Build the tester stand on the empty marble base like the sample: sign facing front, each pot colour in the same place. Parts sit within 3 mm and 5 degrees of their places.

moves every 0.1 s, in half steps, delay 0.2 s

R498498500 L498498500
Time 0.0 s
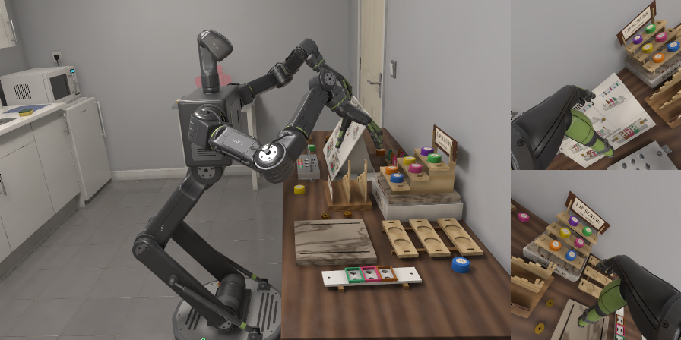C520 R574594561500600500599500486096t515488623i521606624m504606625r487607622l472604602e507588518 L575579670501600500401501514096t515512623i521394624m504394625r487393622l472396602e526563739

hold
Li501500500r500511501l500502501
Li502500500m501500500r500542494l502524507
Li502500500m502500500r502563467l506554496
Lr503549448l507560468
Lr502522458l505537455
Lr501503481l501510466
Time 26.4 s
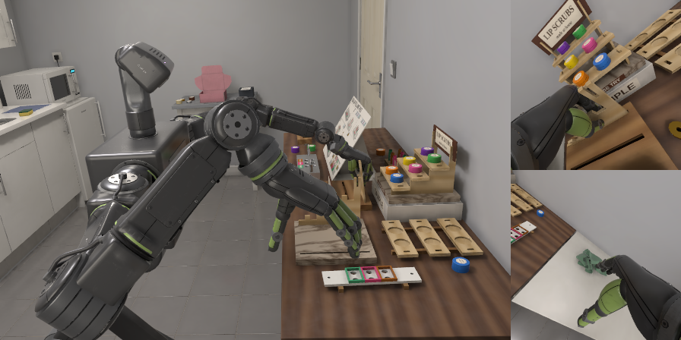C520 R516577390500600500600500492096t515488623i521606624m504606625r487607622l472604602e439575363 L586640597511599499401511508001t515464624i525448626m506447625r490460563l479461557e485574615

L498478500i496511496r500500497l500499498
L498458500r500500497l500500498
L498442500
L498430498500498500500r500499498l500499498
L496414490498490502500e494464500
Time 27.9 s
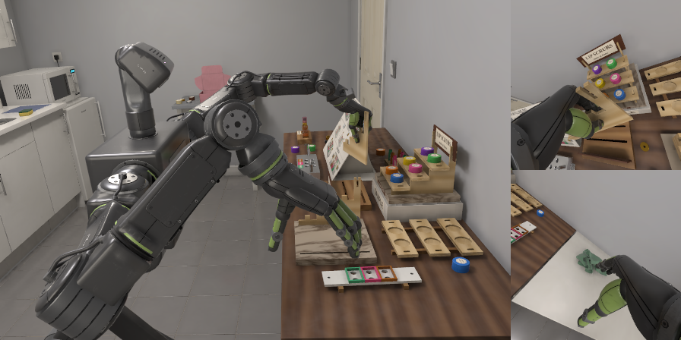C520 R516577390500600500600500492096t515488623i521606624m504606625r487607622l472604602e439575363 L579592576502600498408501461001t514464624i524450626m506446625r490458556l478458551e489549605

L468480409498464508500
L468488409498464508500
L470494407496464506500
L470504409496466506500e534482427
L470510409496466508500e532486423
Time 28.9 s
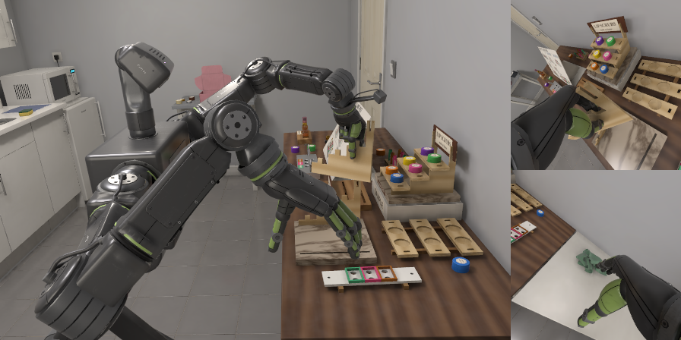C520 R516577390500600500600500492096t515488623i521606624m504606625r487607622l472604602e439574363 L563593527493599489452487413001t514464624i524450626m506446625r490458556l478458551e505539568

L481576448496464508500
L485586460496468506500
L489592470496470506500
L490592484498478504500e519550472
L494586492498486502500e514544478
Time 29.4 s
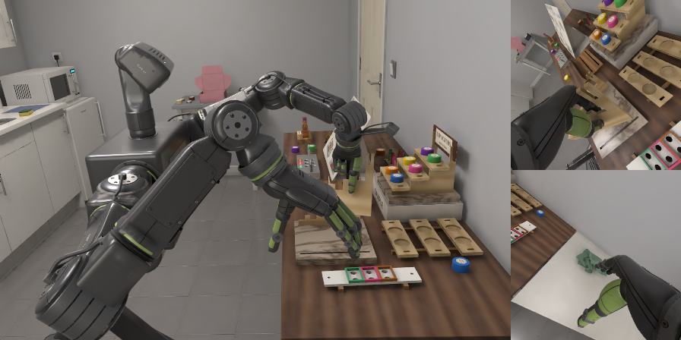C520 R516577390500600500600500492096t515488623i521606624m504606625r487607622l472604602e440575363 L558614511491598484483482403001t515464625i525449626m506446625r490457556l478458551e513552555

L496568496
L498546502
L498520502
hold
hold
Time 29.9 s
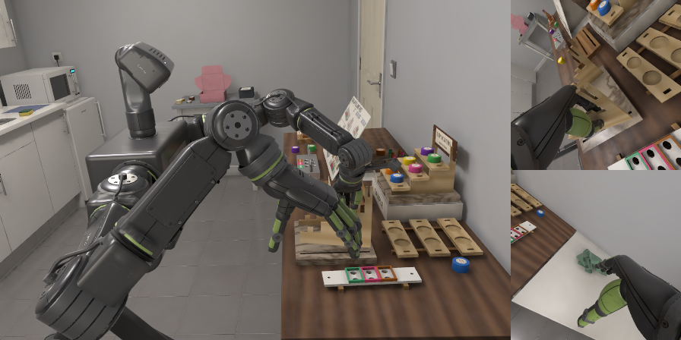C520 R516577390500600500600500492096t515488623i521606624m504606625r487607622l472604602e439575363 L557632509491598482492481402001t515464625i525449626m506446625r490457556l478458551e515560552

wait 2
L498498504
hold
L498496504
Lt506481493m499508496
hold
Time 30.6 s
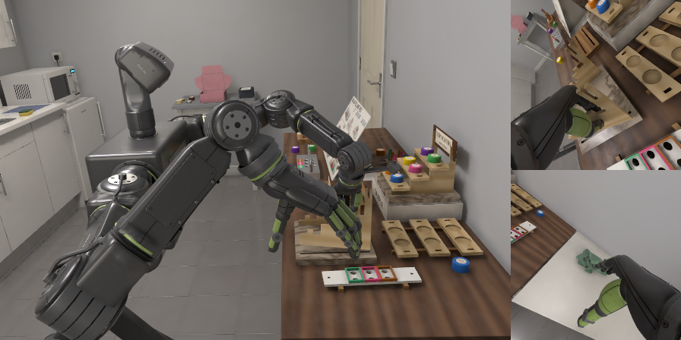C520 R516577390500600500600500492096t515488623i521606624m504606625r487607622l472604602e439575363 L557633509491598482492481402001t515464625i525449626m506446625r490457556l478458551e515560552

hold
L498500502500496500500
L498504502502490502500
L498506502504488504500
L498506502506486504500
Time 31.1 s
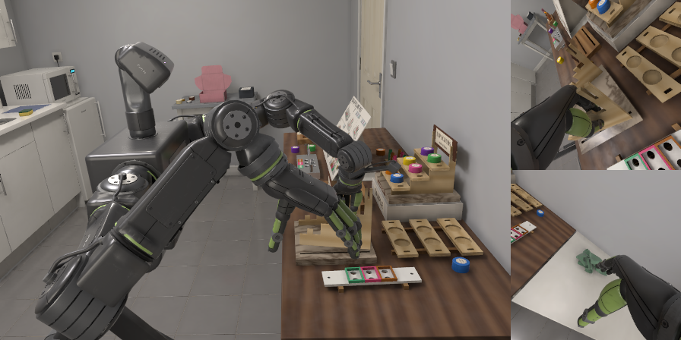C520 R516577390500600500600500492096t515488623i521606624m504606625r487607622l472604602e439575363 L557633509492598482494481402001t515464625i525449626m505446625r490457556l478458551e515561552

L498506504506486504500
L498506504504486504500
L498506502502490502500
L498504502
L498502504
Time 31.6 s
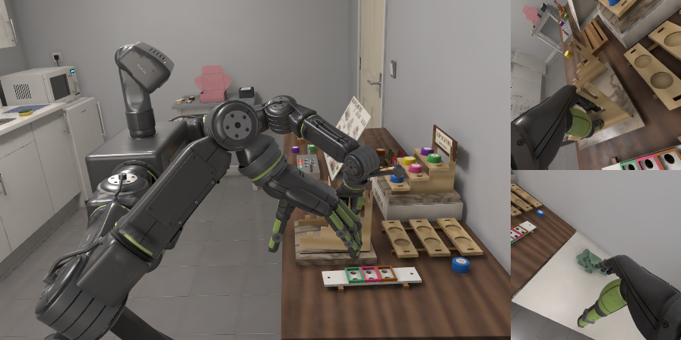C520 R516577390500600500600500492096t515488623i521606624m504606625r487607622l472604602e439575363 L557635509490598485507486401001t515464625i525449626m505446625r490457556l478458551e516564548

L498500506500500500500
L498500508
L500500508
L500500504504500500500
L498500496512500498500
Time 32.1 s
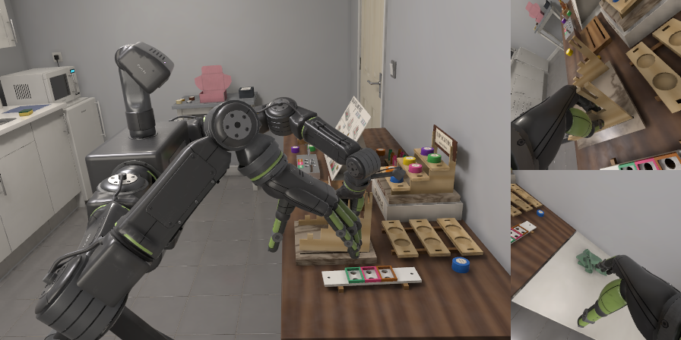C520 R516577390500600500600500492096t515488623i521606624m504606625r487607622l472604602e439575363 L557636510490598485508486401001t515464625i525449626m505446625r490457556l478458551e516564548

L496500488516500498500
L496500486516500498500
L498502488516500498500
L498502490514500498500
L496500492512500500500e497522466
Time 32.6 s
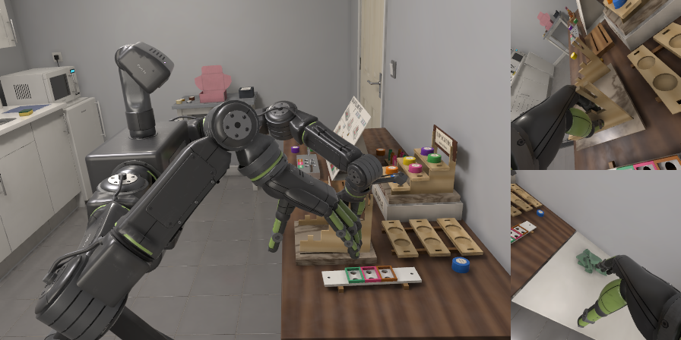C520 R516577390500600500600500492096t515488623i521606624m504606625r487607622l472604602e439575363 L557637508491600496508497400001t515464625i525449626m505446625r490457556l478458551e515567539

L498498496508500500500
L498500500
hold
hold
hold
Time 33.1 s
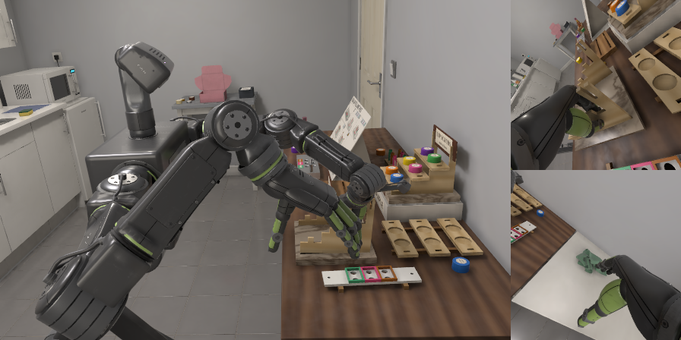C520 R516577390500600500600500492096t515488623i521606624m504606625r487607622l472604602e440575363 L557637507491599504508505400001t515464625i525449626m505446625r490457556l478458551e515570534

L500498500
L500500500502500498500e500512490
L498502502502500496500e500512502
L492504502500500492500e504508512
L490504504500500490500e504506518
L490504504498500492500e504508518
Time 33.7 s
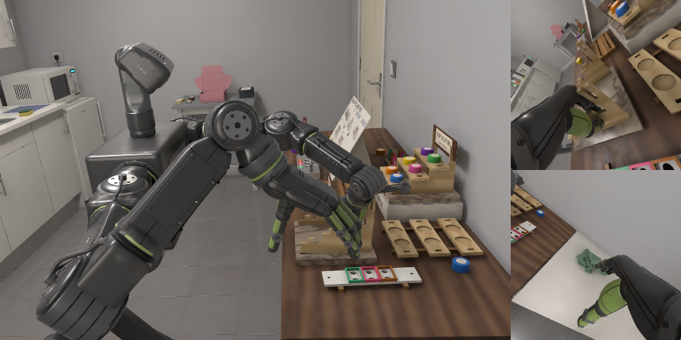C520 R516577390500600500600500492096t515488623i521606624m504606625r487607622l472604602e440575363 L557638506493600505508506400001t515464625i525449626m505446625r490457556l478458551e515571535

L494506502e502512508
L496506502500500498500e500512502
hold
hold
hold
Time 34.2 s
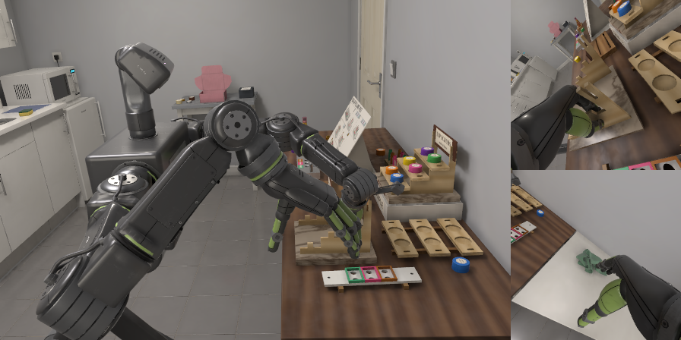C520 R516577390500600500600500492096t515488623i521606624m504606625r487607622l472604602e440575363 L556640506498600505508505400001t515464625i525449626m505446625r490457556l478458551e516573538

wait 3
Ri501500500r500492501l500499501
Ri502500500m501500500r500462496l502480507
Rm502500500r502438471l505448498
Ri502500500m502500500r502448450l507438471
Rr503476452l505461452
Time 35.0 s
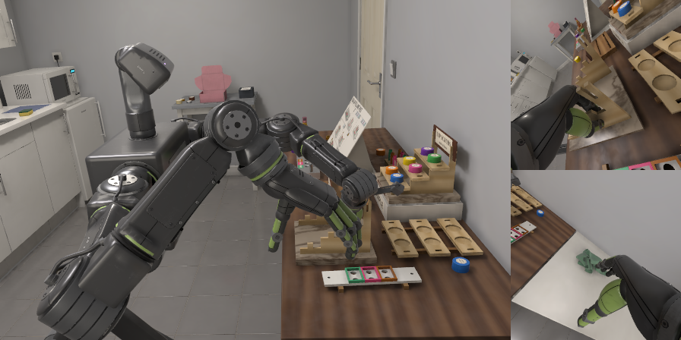C520 R516577390500600500600500492096t515488623i523605624m505606625r487579621l473591608e440575363 L556640506498600505508505400001t515464625i525449626m505446625r490457556l478458551e516573538

Rl502488464
Rl500501484
Rr500500498 Lt505480492i497509496
R496502498500504500500t500511501i500487501m500488500r500500499l500500497 Lt503490497i498504499m500504498
R494510490500510500500t500512501 Lt500501500i500500501m500501500
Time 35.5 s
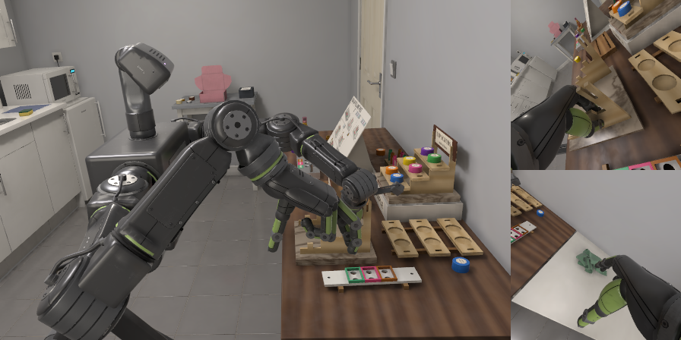C520 R516577390500600500600500492096t515488623i524605624m506606625r490540567l479539562e440575363 L556640506498600505508505400001t515464625i525449626m505446625r490457556l478458551e516573538

R494514488500518500500t500507501i500494500m500489500 L498490502t500502500i500497501m500498500
R494516492500526500500t500504500i500498500 L498470502t500504500i500496500m500496500
R496518496500532500500t500506501i500497500r500500499 L498454502t501509500i500487500m500489500r500501502l500501501
R496518498498534500500t500503500i500498500r499500500 L498448502t500513500i500483500m500485500r500502504l501503503
R496518498498534500500t500505500i500497500m500496499r500500499l501501499 L496448506500504500500t500508500i500485500m500489500r500501503l500501504
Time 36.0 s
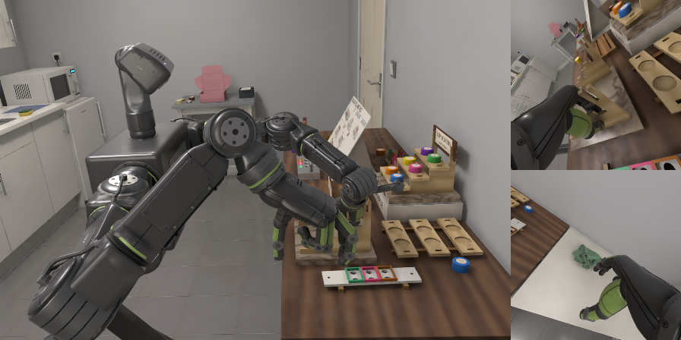C520 R516581387500600501597500477078t515499625i524593625m506593625r490540566l478539560e437575363 L556636506498600505508505400008t515468625i524446626m506443625r490457556l478458551e516571539

R498518498500534500500t500499500i500501500m501500500r500500501l501500500 L496448516500508500500i499492499r500501506l500501503e496452516
R498518500500534500500t500498500m500501500 L491452530498516500500i499498499m501499500l501501505e493434532
R498520502500534500500 L483456548498526500500r500501505e489424554
R498520502500534500500 L477464560498532502500r500500502l501500504
R498516502500534500500 L477464564500534502500r500500502l500500502
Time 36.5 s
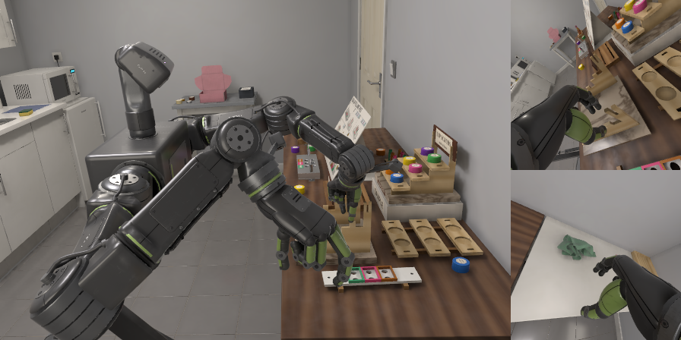C520 R515586386500600500585500447075t515502625i524592625m506592625r490540566l479539560e439576363 L555623510499600504498504400032t515477625i523430625m506430625r490459564l479461557e514556547

R498518502498534500500 L479462564500536502500
R498520500498534500500 L481462562498536502500
R498520500500534502500 L479464562498536500500
R498518502500532502500e520494504 L479464562498536500500e483488546
R498518502500532500500e510474502 L479462562500536502500e481492540
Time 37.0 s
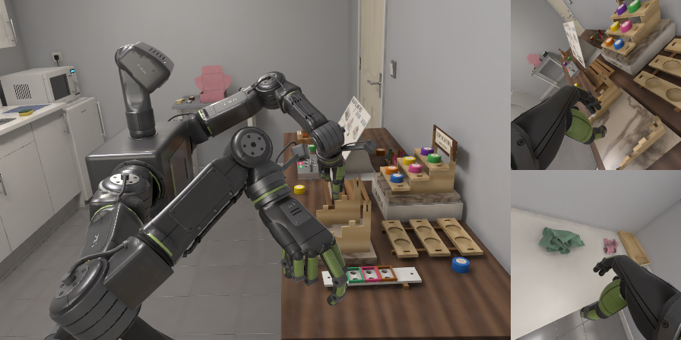C520 R515592386501600500563500422076t515501625i524592625m506592625r490540566l479539560e445578364 L550613527499600504466503406032t515477625i523430625m507430625r490460566l479461560e508546571

R498518500500534500500e506462502 L479462564498538502500e452486591
R496518500500534500500e508458506 L479464566496538500500
R496518502500536500500e512460506 L479464566496536500500
R498518500500534500500e512464506 L479462562498536500500
R498520500500530502500e516470508 L481464560498536500500
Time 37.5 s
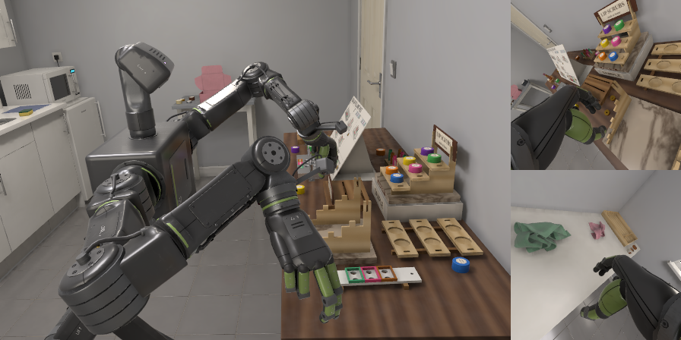C520 R515598386501600501536500407076t515501625i524592625m506592625r490540566l479539560e448569365 L545604544500600503436503423032t515477625i523430625m507430625r490460566l479461560e495543594

R496522498498526502500e514480506 L481464560500536500500
R498522500498518500500 L481462560500536500500
R498516502500510500500 L479464560498536502500
L479464562498536502500
R496500500 L481464562498536500500
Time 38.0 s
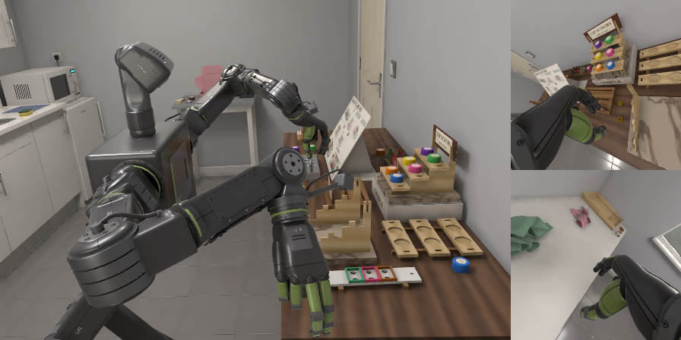C520 R515604386500600500513500401076t515501625i524592625m506592625r490540566l479539560e451564366 L540594560501600502414502449032t515477625i523430625m507430625r490460566l479461560e476549615

L481462560498538500500
L481462560500538500500
L481464560500536500500
L481466556500536500500
L483466554500534500500
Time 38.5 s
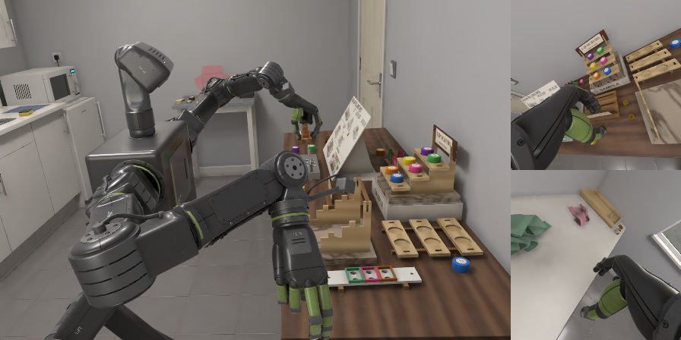C520 R515604386500600500513500401076t515501625i524592625m506592625r490540566l479539560e451565366 L535584577501600501402501481032t515477625i523430625m507430625r490460566l479461560e459561626

L485470546500528500500
L487478534500520500500
L492486520500512500500
L496494508500506500500
hold
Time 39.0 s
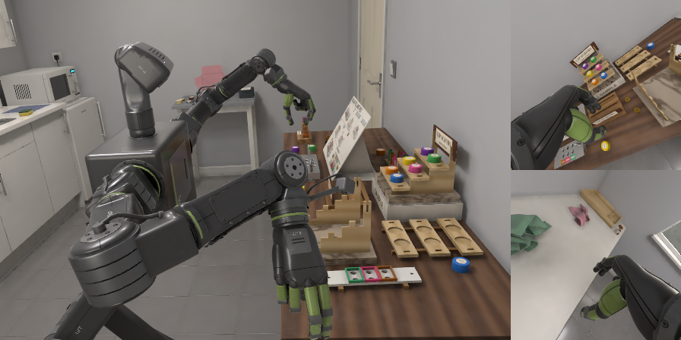C520 R515604386500600500513500401076t515501625i524592625m506592625r490540566l479539560e451565366 L531577589501600500400501506032t515477625i523430625m507430625r490460566l479461560e452567629

R500498500
hold
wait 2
R500500500 L498500496
hold
hold
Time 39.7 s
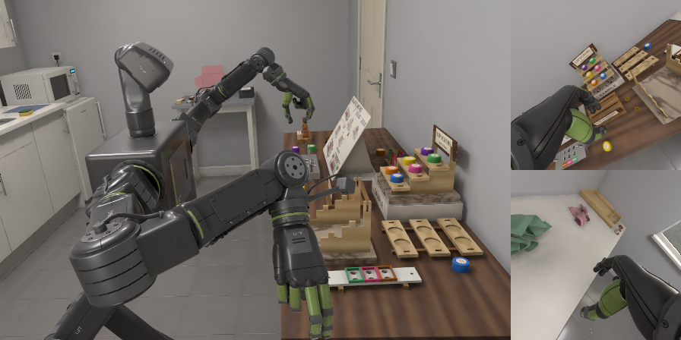C520 R515604386500600500513500401076t515501625i524592625m506592625r490540566l479539560e451565366 L531577589501600500400501508032t515477625i523430625m507430625r490460566l479461560e452568629

hold
B501501503
B504504510
B508508522
B512512534
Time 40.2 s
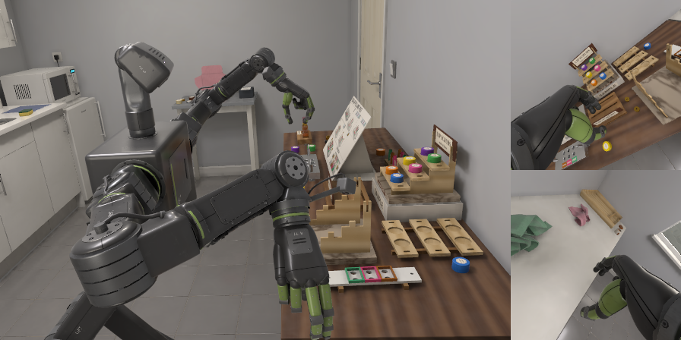C520 R516605387500600500513500401076t515501625i524592625m506592625r490540566l479539560e453565367 L530577590501600500400501507032t515477625i523430625m507430625r490460566l479461560e451568630

B516516545
L504502506 B519520554
B521523562
B523526569
B524528574
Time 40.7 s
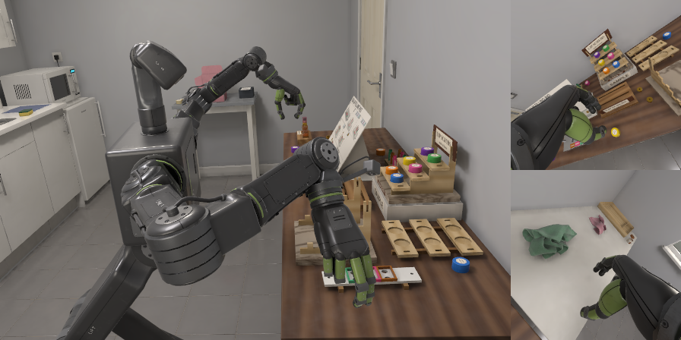C520 R541605410500600501529501404076t515501625i524592625m506592625r490540566l479539560e485565383 L523577613501600500400501491032t515477625i523430625m507430625r490460566l479461560e437568642

B525528577
B526529578
B526529579
B525528576
B524526570
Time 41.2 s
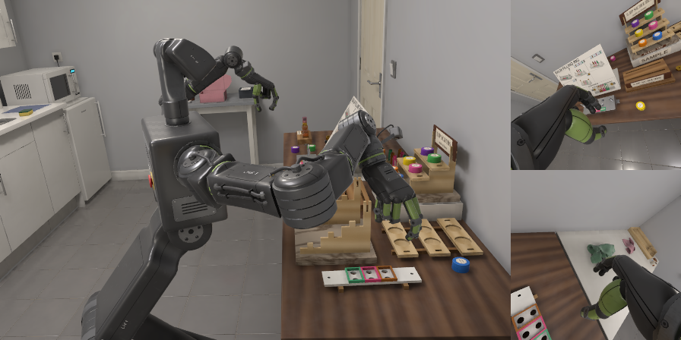C520 R574605462500600500555500416076t515501625i524592625m506592625r490540566l479539560e529565421 L500577652501600500407501464032t515477625i523430625m507430625r490460566l479461560e408568655

B522524564
B520522559
B517518550
B514514540
B509510528
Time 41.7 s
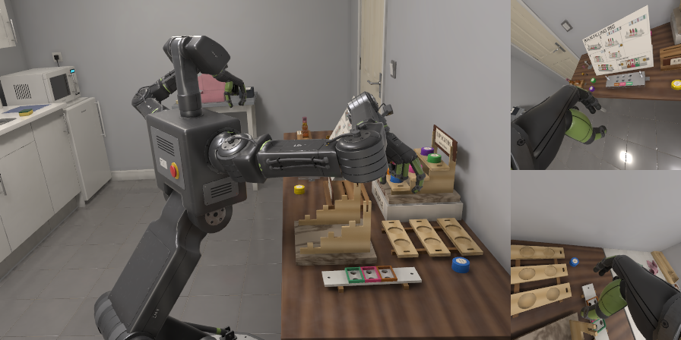C520 R590605514500600500574500432076t515501625i524592625m506592625r490540566l479539560e555565460 L471577679501600500419501442032t515477625i523430625m507430625r490460566l479461560e383568659

B506506517
hold
hold
hold
hold
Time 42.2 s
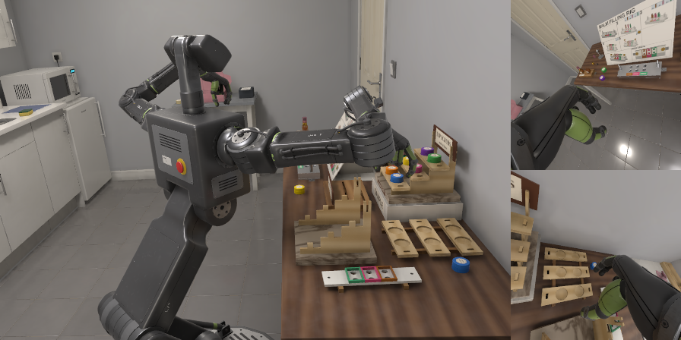C520 R592604530500600500579500438076t515501625i524592625m506592625r490540566l479539560e560565470 L462577686501600500423501436032t515477625i523430625m507430625r490460566l479461560e378568659

hold
R500502500500508500500
R500508498500518500500e504486512
R500512496500526500500e504476516
R500514494500532500500e506476522
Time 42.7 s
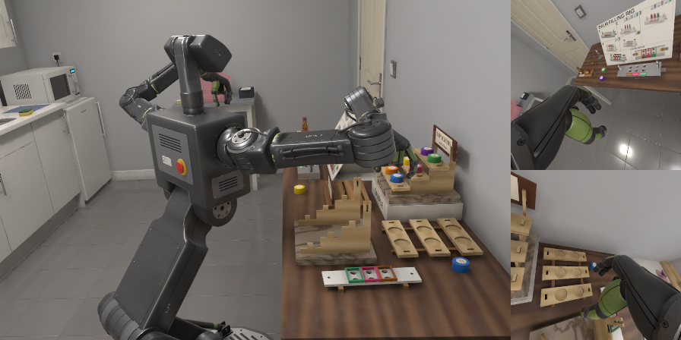C520 R593605529500600500576500435076t515501625i524592625m506592625r490540566l479539560e560563472 L462577686500600500423501436032t515477625i523430625m507430625r490460566l479461560e378568659

R500516496500534500500e508480524
R500516496500536500500e508480524
R500518496500536500500e507482526
R502518496500536500500e508488524
R502516496500536500500e508492522
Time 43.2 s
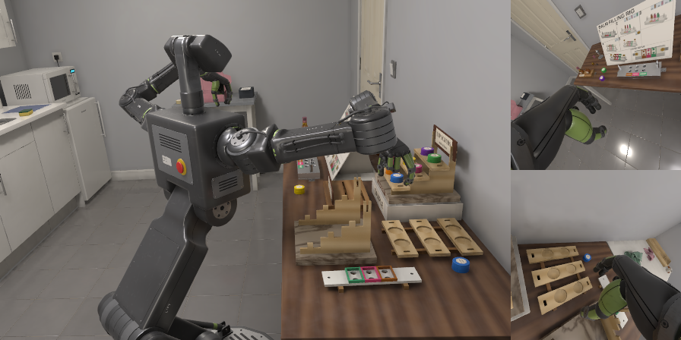C520 R593610529500600500553500415076t515501625i524592625m506592625r490540566l479539560e562558478 L462577686501600500423501436032t515477625i523430625m507430625r490460566l479461560e378567659

R500516496500536500500e508494522
R500518496500534500500e508498522
R500518494500534500500e508502520
R500516496500536500500e508502518
R500516496500536500500
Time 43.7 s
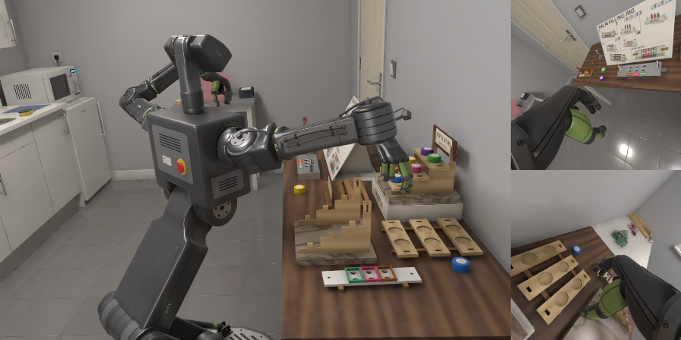C520 R593615528500600500522500402076t515501625i524592625m506592625r490540566l479539560e564557483 L462577686500600500423501436032t515477625i523430625m507430625r490460566l479461560e378568659

R500518496500536500500
R502518496500536500500
R502518496500536500500
R500516496500534500500
R500516496500534500500
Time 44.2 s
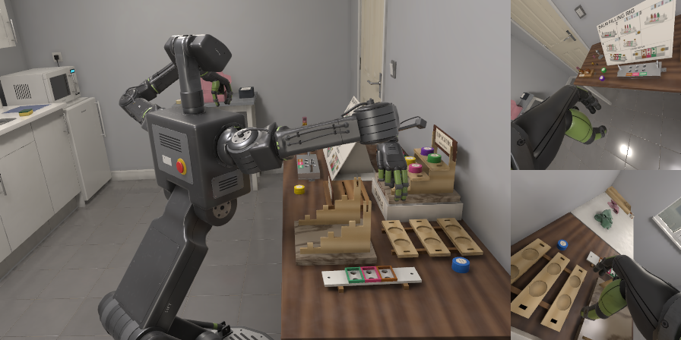C520 R594620528500600500488500401076t515501625i524592625m506592625r490540566l479539560e566559487 L462577686500600500423501436032t515477625i523430625m507430625r490460566l479461560e378567659

R500516496500536500500
R502516496500536498500
R502518494502536498500
R500518494502536500500
R500518494500534500500
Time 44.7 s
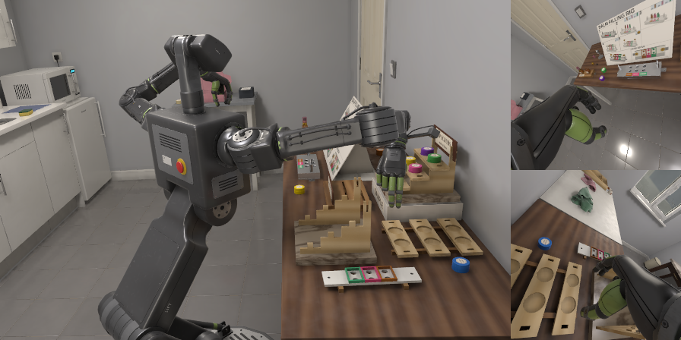C520 R594625527500600500456500410076t515501625i524592625m506592625r490540566l479539560e567562489 L462577686500600500423501436032t515477625i523430625m507430625r490460566l479461560e378567659

R500516496500534500500e502504506
R500516496500536500500
R502516496500536500500
R500518496500536500500
R500518496502536500500
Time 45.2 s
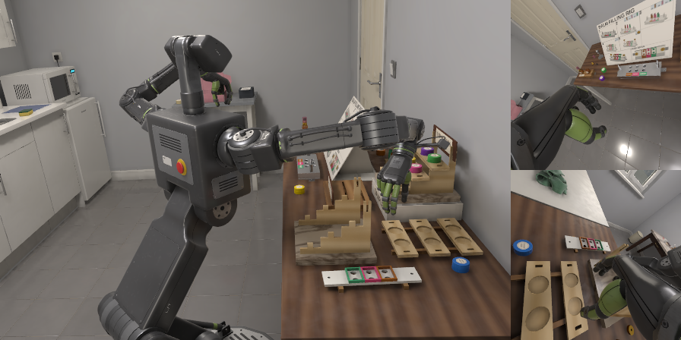C520 R595631526500600500428500430076t515501625i524592625m506592625r490540566l479539560e568564490 L462577686500600500423500436032t515477625i523430625m507430625r490460566l479461560e378568659

R500518494502536500500
R502516494500534500500
R502516496500534498500
R500516496500536498500
R500518496500536500500
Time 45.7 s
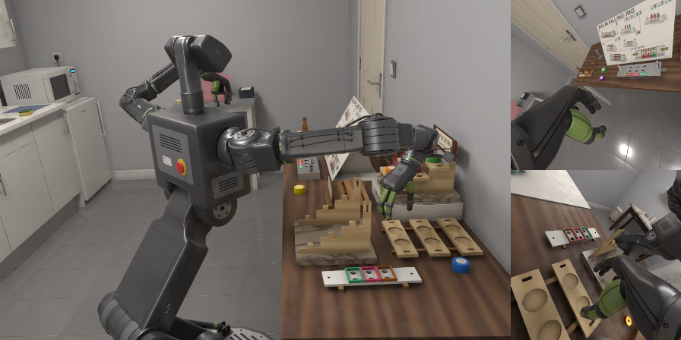C520 R595636525500600500409500458076t515501625i524592625m506592625r490540566l479539560e568568489 L462577686500600500423501436032t515477625i523430625m507430625r490460566l479461560e378568659

R500518496500534500500
R500516496502534500500
R500516494502534500500
R500514494500530500500
R498510498500524500500
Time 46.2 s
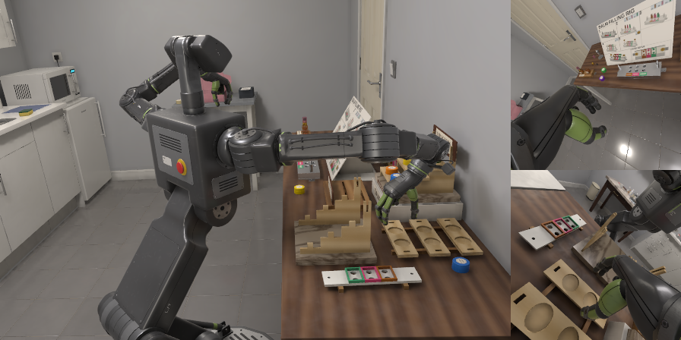C520 R596641524500600500401500490076t515501625i524592625m506592625r490540566l479539560e567571485 L462577686500600500423501436032t515477625i523430625m507430625r490460566l479461560e378568659

R498506498500516500500
R500502498500508498500
hold
hold
R498512498t500503500i500495500m500495500
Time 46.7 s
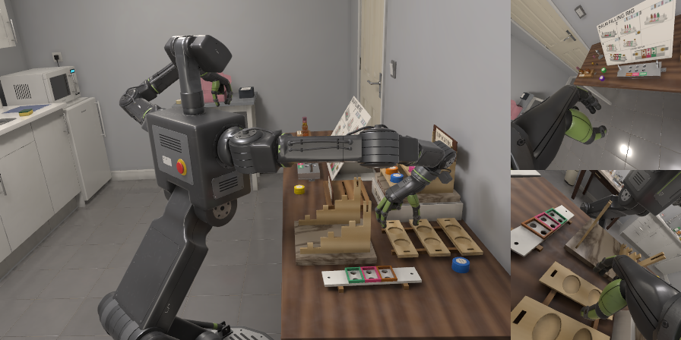C520 R596644524500600499400500506076t515501625i524592625m506592625r490540566l479539560e567572484 L462577686500600500423501436032t515477625i523430625m507430625r490460566l479461560e378568659

R498528498502500500500e504506508
R498538498i500495500m500495500e504508510
R498540498t500503500i500495500m500495500
R498532498500498500500i500495500m500495500
R498524498t500503500i500495500m500495500
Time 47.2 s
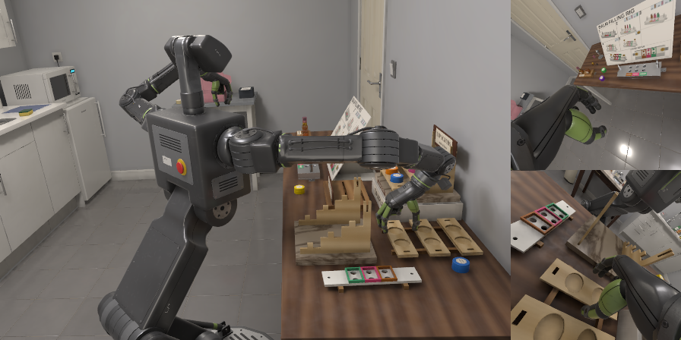C520 R596650524500600500400500506068t515504625i524587625m506587625r490540566l479539560e568574485 L462577686500600500423501436032t515477625i523430625m507430625r490460566l479461560e378568659

R498512498t500503500i500495500m500495500
Rt500503500i500495500m500495500
Rt500503500i500495500m500495500
Rt500503500i500495500m500495500
Rt500504500i500495500m500495500
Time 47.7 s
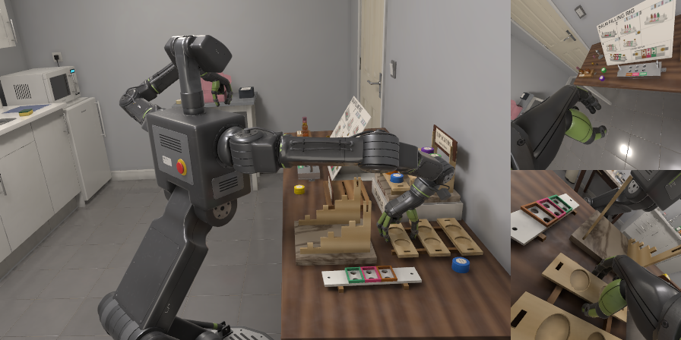C520 R596655524500600500400500505055t515508625i524579625m506579625r490540566l479539560e568576486 L462577686500600500423501436032t515477625i523430625m507430625r490460566l479461560e378568659

Rt500499500i500499500m501500500
Rt500508499i499497499m500497499r500500499l500501499
Rt501516498i499494499m500494498r500500497l500500498
Rt501522497i499491498m499491497l501500497
Rt501519498i499490499r500500497l501500497
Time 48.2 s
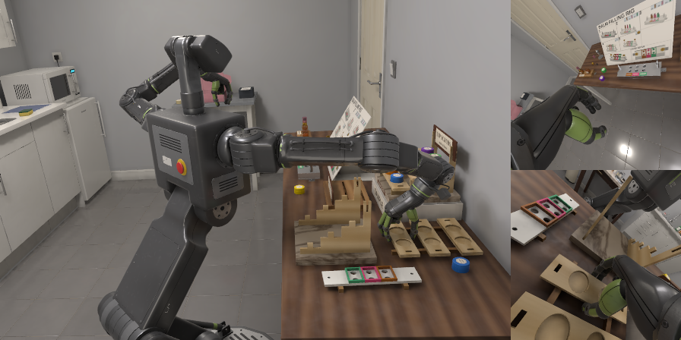C520 R596655524500600500400500505050t515511624i523575625m506576625r490540565l479539559e568576486 L462577686500600500423501436032t515477625i523430625m507430625r490460566l479461560e378568659

R498494498t501521497i499487498m500488497r500500497
R498476500500498500500r500500497l500500497
R498458500500492500500r500500497
R498454500500482500500
R498460500498472500500t501522497i499489498r500501497l500501498
